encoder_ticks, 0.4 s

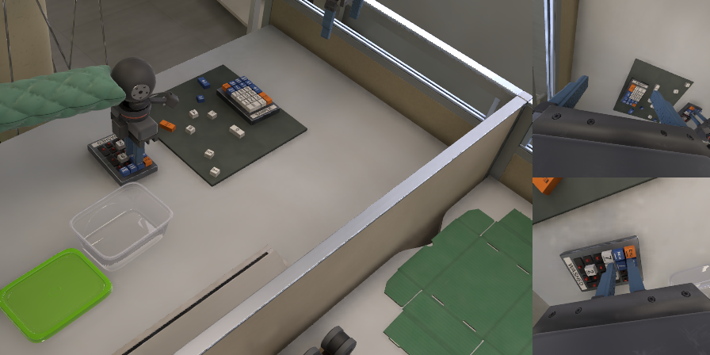R joints 55 51 -72 120 -114 91 -14, 629 -201 47, 0 0 -100, 98 -19 0, 21. L joints 85 47 -79 98 87 -97 50, 820 258 286, 0 0 -100, 0 -100 0, 110. Torso joints 663. Camera 1389 -927 1088, -35 60 -72, 78 61 13
2676,2627,1225,3411,752,3089,1889,21,3019,2584,1145,3161,3043,940,2619,110,663

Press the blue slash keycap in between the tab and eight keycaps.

2680,2628,1228,3414,757,3094,1891,7,3019,2584,1145,3161,3043,940,2619,110,663
